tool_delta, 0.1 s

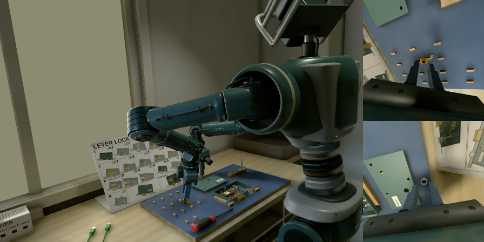R 54 491 1220, 1 100 0, -65 1 76, 27. L -15 482 992, -17 97 19, 17 22 -96, 22. Base. Camera 550, -1 19 98, 100 7 0

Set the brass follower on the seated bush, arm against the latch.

R500501501500500501500 L500500500500500500500 B500500500
